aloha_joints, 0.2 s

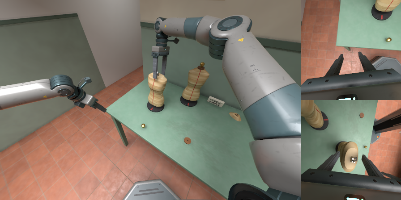R joints 108 10 -118 48 -50 96 163, 718 -118 304, -27 5 -96, -72 65 23, 92. L joints 90 60 -97 122 -106 67 37, 582 273 168, 31 -17 -94, -48 -88 0, 62. Torso joints 699. Base. Camera 137 -6 666, 70 -6 -71, -9 -100 0
[1.575, 1.051, -1.701, 2.131, -1.856, 1.165, 0.643, 0.48, 1.883, 0.179, -2.052, 0.838, -0.875, 1.679, 2.847, 0.72, 0.699, 0.000, 0.000, 0.000]

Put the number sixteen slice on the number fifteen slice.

[1.575, 1.051, -1.701, 2.131, -1.856, 1.165, 0.643, 0.48, 1.892, 0.164, -2.049, 0.794, -0.870, 1.711, 2.828, 0.72, 0.699, 0.000, 0.000, 0.000]
